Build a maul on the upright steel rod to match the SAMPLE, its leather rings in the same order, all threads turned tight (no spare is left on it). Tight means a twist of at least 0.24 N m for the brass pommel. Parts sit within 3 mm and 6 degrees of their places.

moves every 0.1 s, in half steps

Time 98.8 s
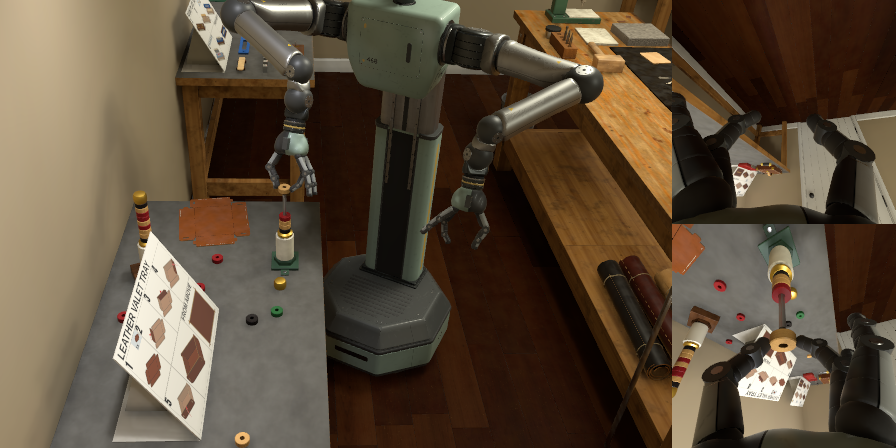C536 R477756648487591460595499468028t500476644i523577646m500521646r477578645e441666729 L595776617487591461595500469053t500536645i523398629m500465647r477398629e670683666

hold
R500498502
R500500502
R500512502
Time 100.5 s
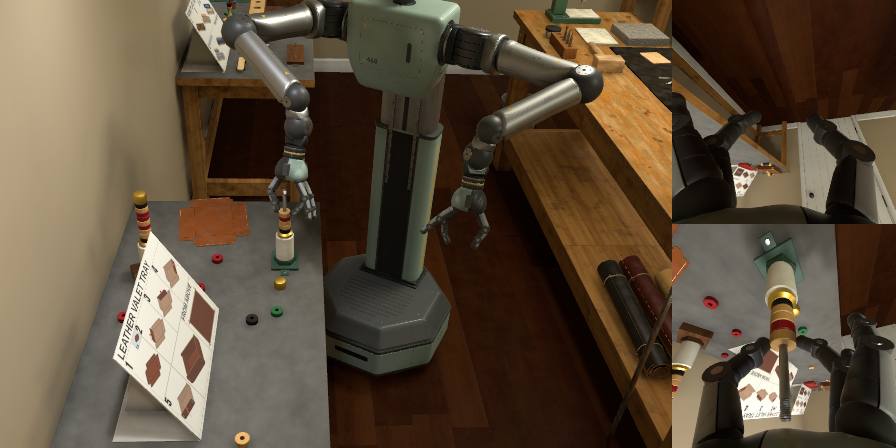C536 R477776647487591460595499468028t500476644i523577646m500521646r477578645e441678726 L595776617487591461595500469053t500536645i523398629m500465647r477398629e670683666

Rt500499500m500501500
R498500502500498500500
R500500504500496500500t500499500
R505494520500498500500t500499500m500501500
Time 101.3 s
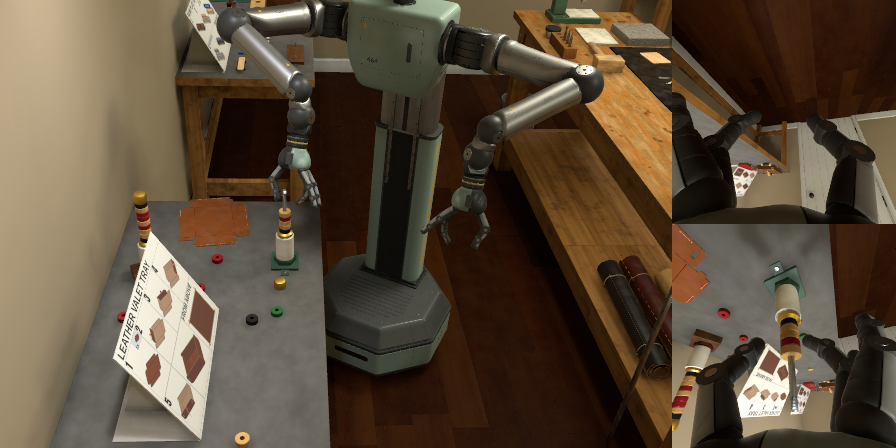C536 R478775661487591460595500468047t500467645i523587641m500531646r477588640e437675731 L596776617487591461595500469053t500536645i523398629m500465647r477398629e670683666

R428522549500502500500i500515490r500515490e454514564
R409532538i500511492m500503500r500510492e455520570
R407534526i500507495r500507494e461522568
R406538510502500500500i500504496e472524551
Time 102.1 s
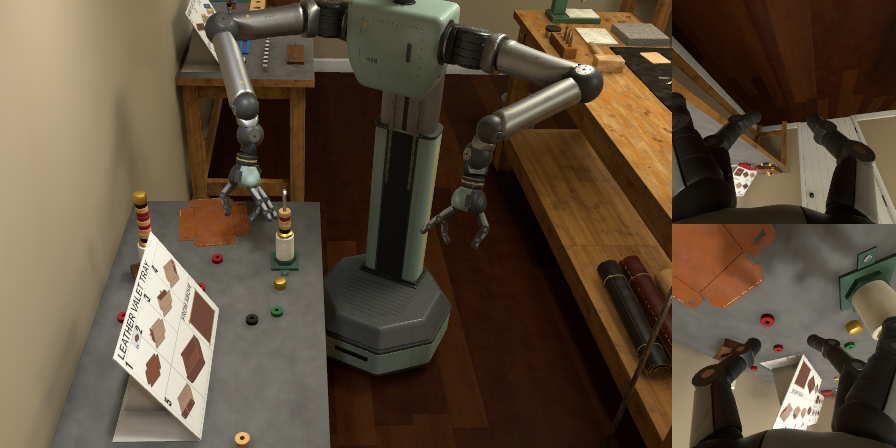C536 R441793661487591461595499468054t500464644i523602629m500535646r477602629e426685749 L595776617487591461595500469053t500536645i523398629m500465647r477398629e670683666

R438552446500500500500e520536459
R442556446e528544449
R448558452e530542453
R467550469e527540461
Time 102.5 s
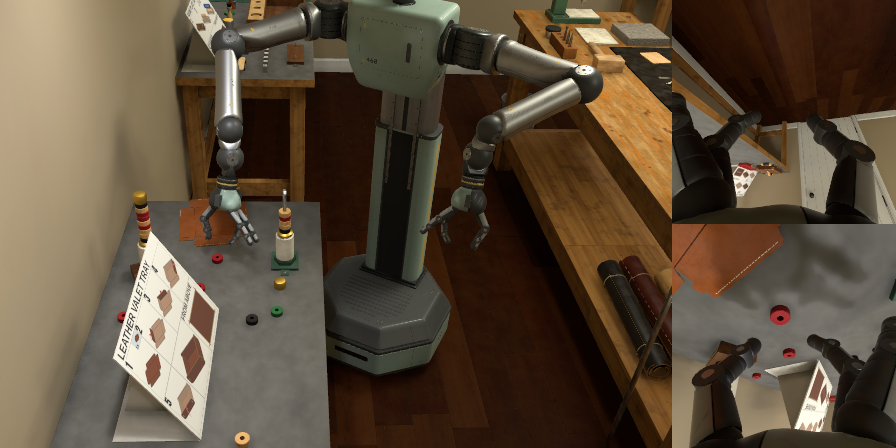C536 R429806650487592462595500468054t500464644i523602629m500535646r477602629e431693739 L595776617487591461595500469053t500536645i523398629m500465647r477398629e670683666

R488542490
R498524500
hold
hold
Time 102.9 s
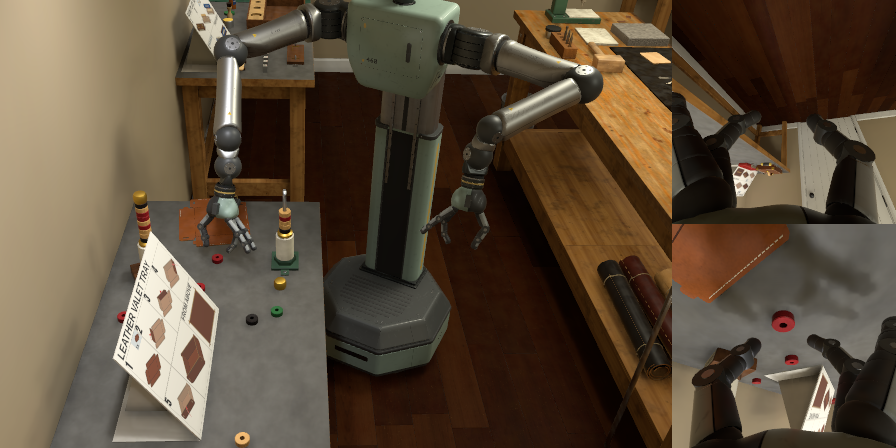C536 R428810649487591461595500468054t500464644i523602629m500535646r477602629e433697737 L595776617487591461595500469053t500536645i523398629m500465647r477398629e671683666

R502500504
hold
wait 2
R502498502
hold
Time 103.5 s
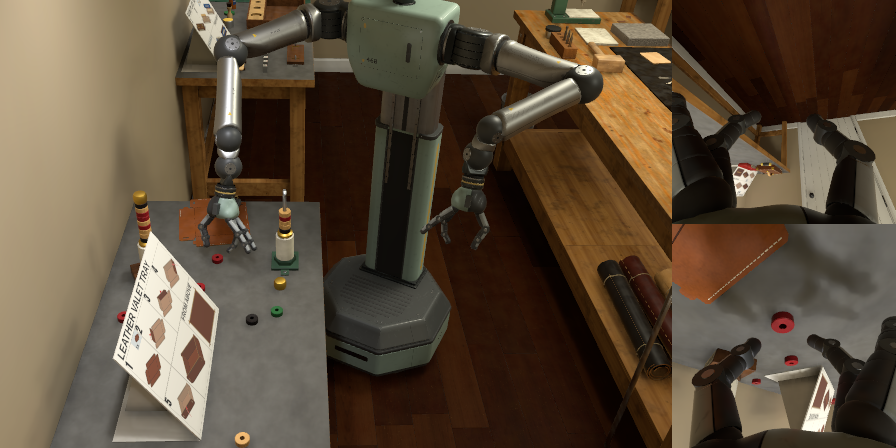C536 R428810649487591461595500468054t500464644i523602629m500535646r477602629e433697737 L595776617487591461595500469053t500536645i523398629m500465647r477398629e671683666

hold
hold
R500508500t500503500m500497500
R500518498t500505500m500496500
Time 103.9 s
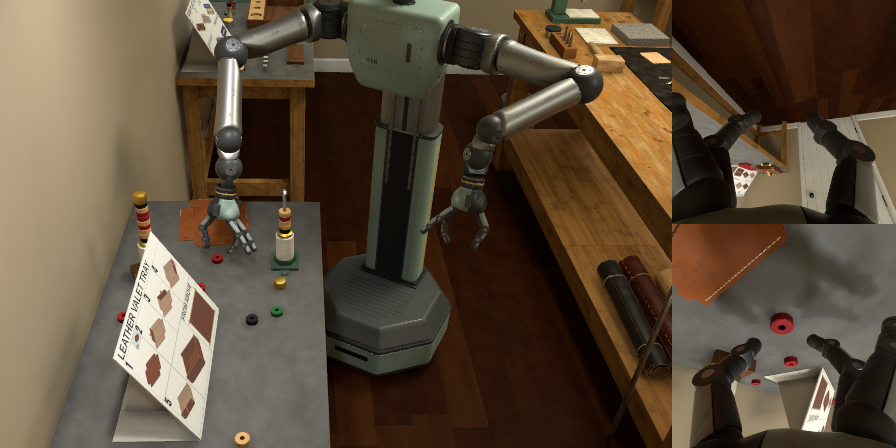C536 R428812649487591461595500468052t500464645i523602629m500534646r477602629e433698736 L595776617487591461595500469053t500536645i523398629m500465647r477398629e671683666

R500530496m500496500
R498534494t500504500m500496500
R500528498500500500500t500504500m500496500
R500516500t500504500m500496500
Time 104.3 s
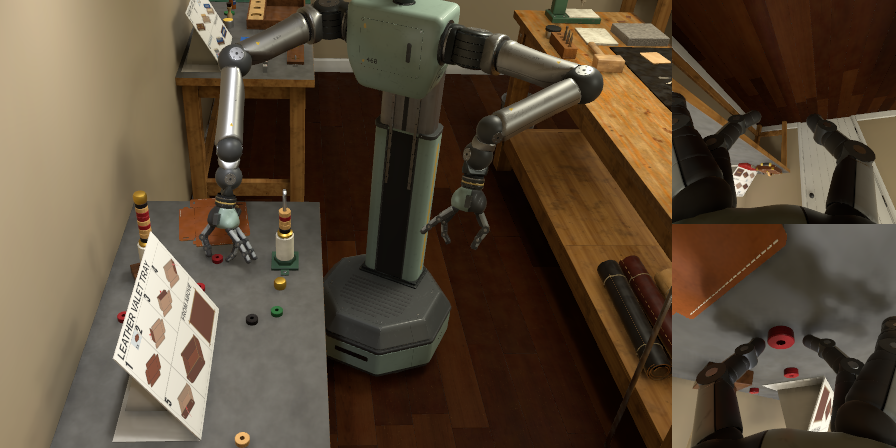C536 R428819647487591462595500468042t500469645i523602629m500529646r477602629e436703734 L595776617487591461595500469053t500536645i523398629m500465647r477398629e670683666

R500506502t500504500m500496500
R500500502500498500500t500504500m500496500
R500500502500496500500t500504500m500496500
R500498502500496500500t500504500m500496500
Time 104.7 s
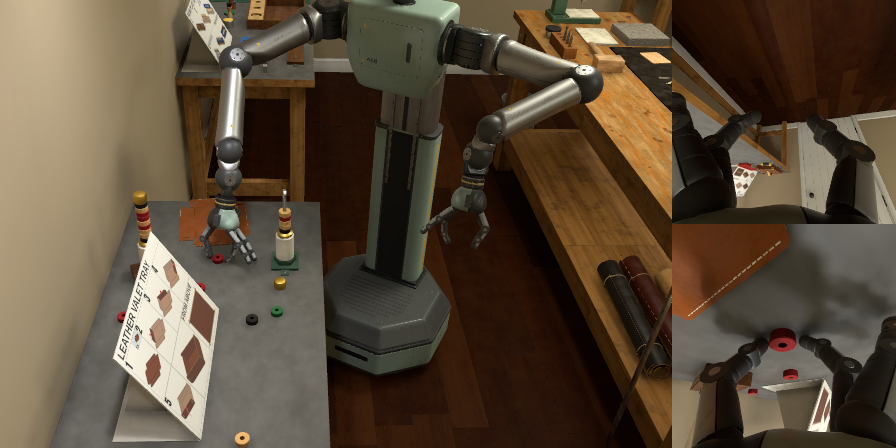C536 R428819647488591461595500469034t500473645i523602629m500525646r477602629e437704734 L595776617487591461595500469053t500536645i523398629m500465647r477398629e671683666

R500498502500496500500t500504500m500496500
R500496502t500504500m500496500
R500474502500502500500t500504500m500499500
R502448500500504500500t500504499i500499501m500494498r500499501
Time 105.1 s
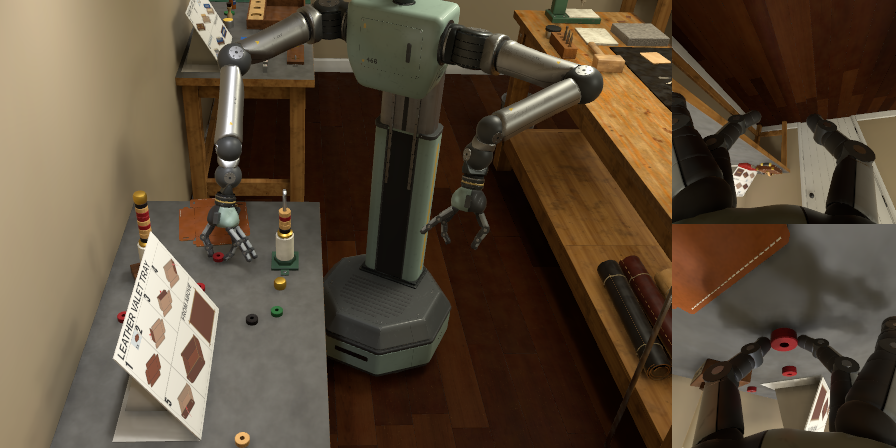C536 R428815647488591462595500470030t500476645i523602629m500523647r477602629e436702734 L595776617487591461595500469053t500536645i523398629m500465647r477398629e670683666

R511426486500504500500t500508497i500495505m500485495r500497503
R523416471500504500500t500513495i500494505m500478491r500495504e505452484
R536414457t500514495i500494505m500478491r500494505e519452465
R540418450i500494505r500494505
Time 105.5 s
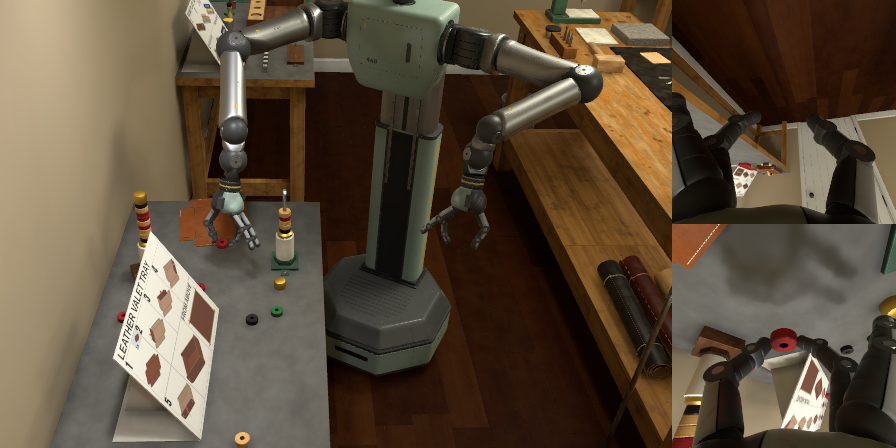C536 R434798640487591462595500468026t500477644i523596635m500521646r477597633e436692732 L595776617487591461595500469053t500536645i523398629m500465647r477398629e671683666

R546416454t500515495i500493505m500477491r500494505
R551416466i500493505r500493505
R557416478r500493504
R560418488i500495503r500493504
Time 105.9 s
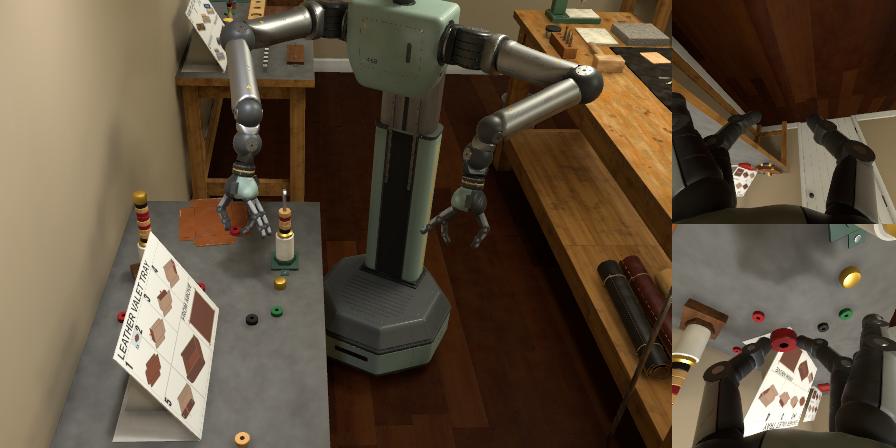C536 R445780632487591462595500468026t500477644i523589640m500521646r477589639e440683727 L595776617487591461595500469053t500536645i523398629m500465647r477398629e671683666

R562420500r500493504e516454487
R564418510i500496502r500493504e512452494
R565422522i500496502r500493504e506452504
R563426532i500496502r500493503
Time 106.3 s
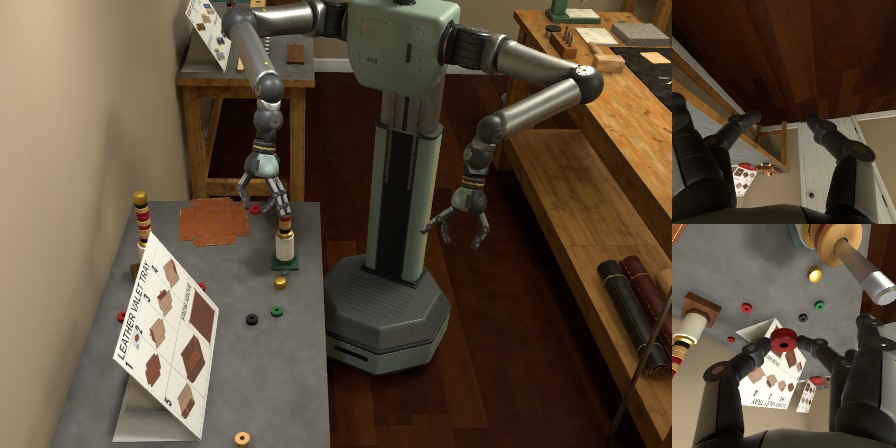C536 R460763634487591462595500468026t500477644i523584642m500521646r477581643e441672726 L595776617487591461595500469053t500536645i523398629m500465647r477398629e671683666

R562426540i500496502
R560432546
R554440546500498500500i500497501
R546452542
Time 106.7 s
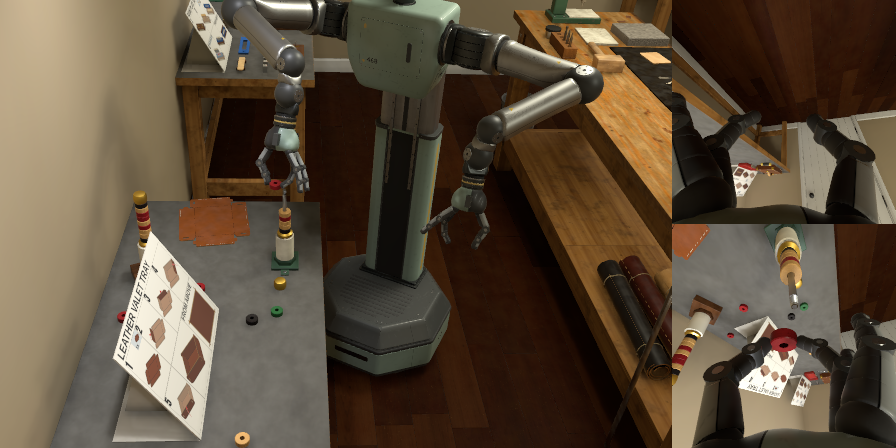C536 R472749643487591461595500468026t500477644i523580644m500521646r477577645e441664729 L595776617487591461595500469053t500536645i523398629m500465647r477398629e670683666

R537472535i500497501e506478502
R529492527e508490496
R515506515e504500496
R504512506
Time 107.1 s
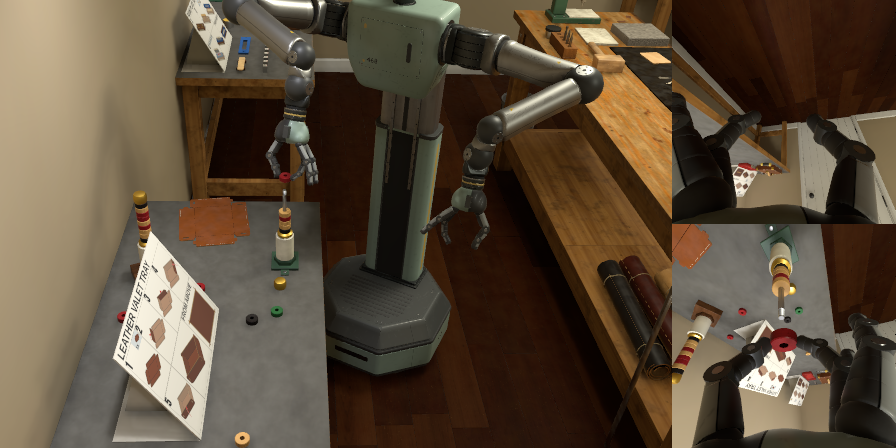C536 R478748647487591461595500468026t500477644i523578645m500521646r477577645e442661730 L595777617487591461595500469053t500536645i523398629m500465647r477398629e670683666

R500510502
R498508502
R498504504
R498502504
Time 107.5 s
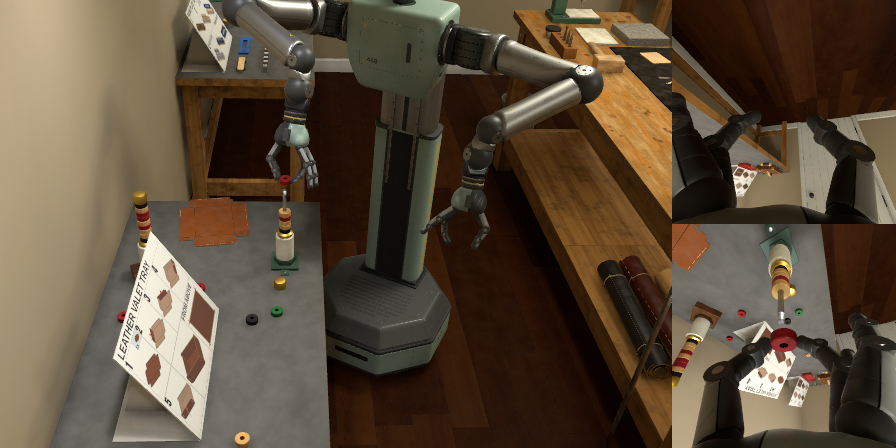C536 R478749647487591462595500468026t500477644i523578645m500521646r477577645e442662729 L595776617487591461595500469053t500536645i523398629m500465647r477398629e670683666

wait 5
R498498504
hold
hold
hold
R498510504
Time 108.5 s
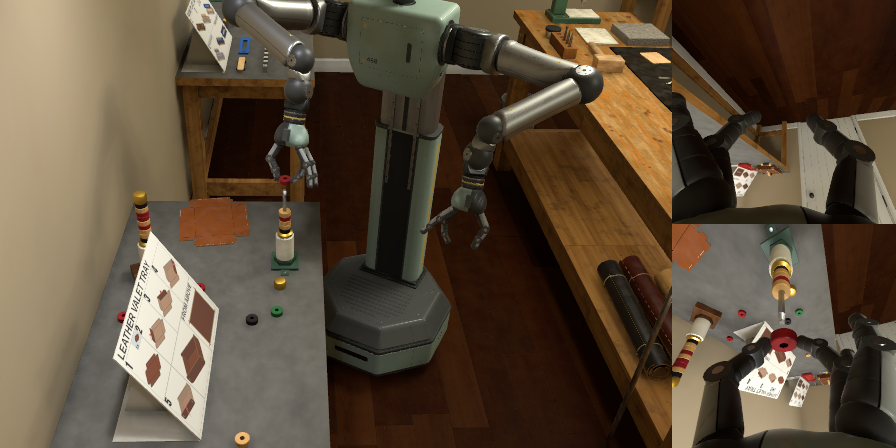C536 R477749647487591462595500468026t500477644i523578645m500521646r477577645e442662729 L595776617487591461595500469053t500536645i523398629m500465647r477398629e670683666

R496524504
R496524504
R496516502
R498510502
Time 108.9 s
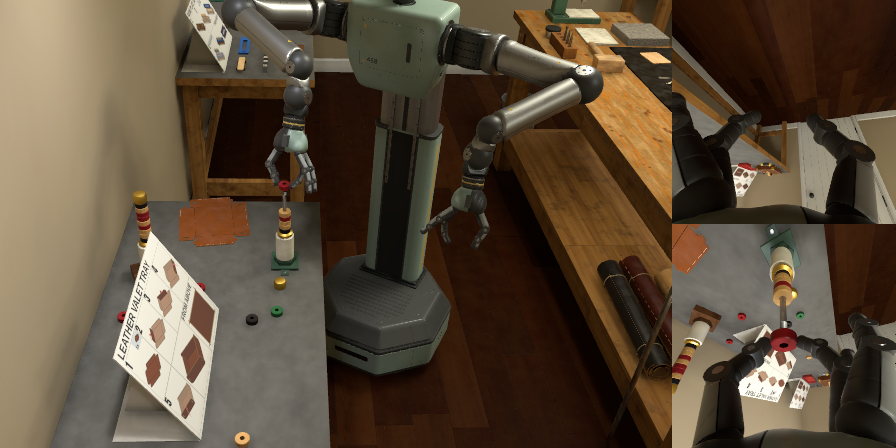C536 R477754647487591462595500468026t500477644i523578645m500521646r477577645e441665729 L595776617487591461595500469053t500536645i523398629m500465647r477398629e670683666

R500510504
R500508504
R500506502
hold
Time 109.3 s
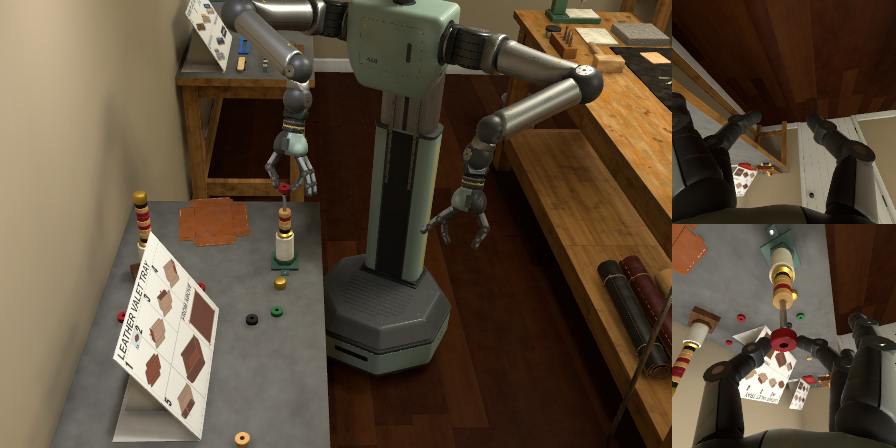C536 R477756647487591462595500468026t500477644i523578645m500521646r477577645e441666728 L595776617487591461595500469053t500536645i523398629m500465647r477398629e670683666

hold
R498498504
hold
R498500504
R500518502
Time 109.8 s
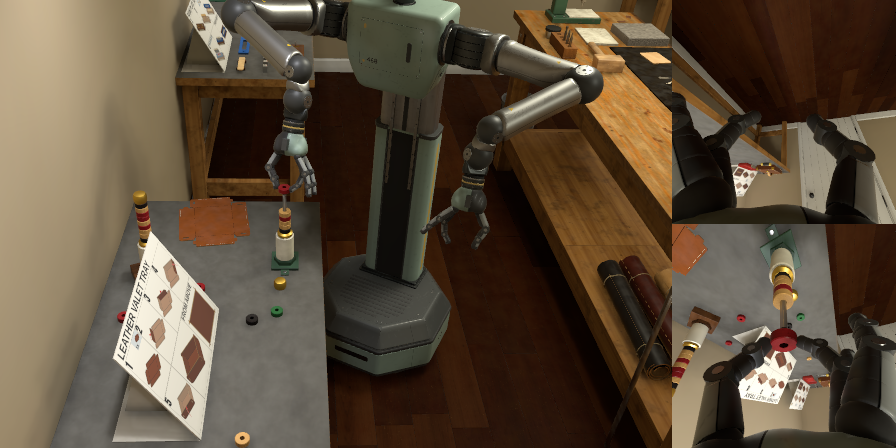C536 R477757647487591462595500468026t500477644i523578645m500521646r477577645e441666729 L595776617487591461595500469053t500536645i523398629m500465647r477398629e670683666

R500538502
R498560502
R498572504e503540486
R500556504e504528490
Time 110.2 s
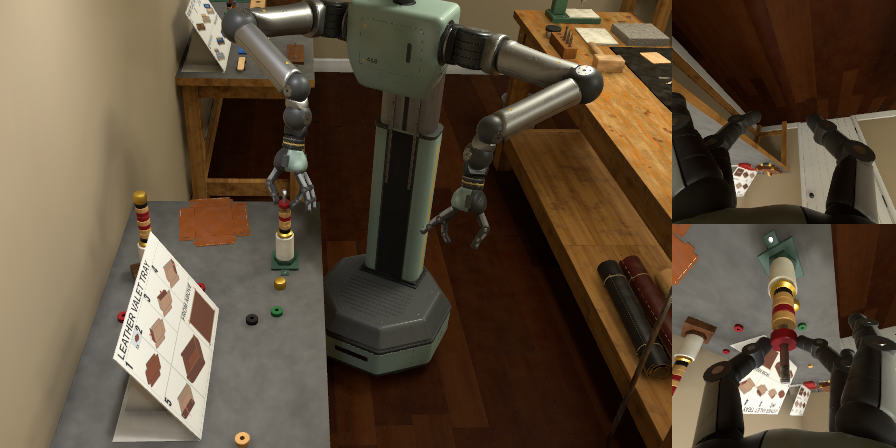C536 R477770647487592462595500468026t500477644i523578645m500521646r477577645e441673726 L595777617487591461595500469053t500536645i523398629m500465647r477398629e670683666

R500528502
R500510504
hold
R498500504
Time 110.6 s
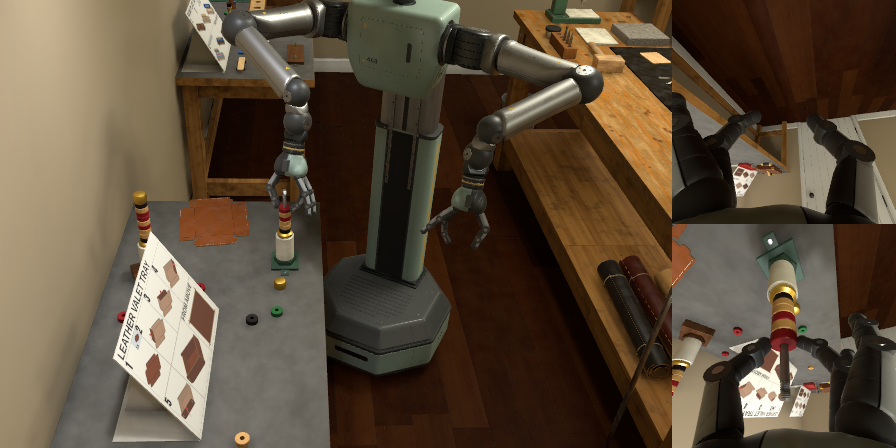C536 R477773647487591462595500468026t500477644i523578645m500521646r477577645e441675726 L595776617487591461595500469053t500536645i523398629m500465647r477398629e670683666

hold
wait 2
Rt500508498m500488497
R500500502500498500500t500501500m500499500
R500500502500496500500t500499500m500501500
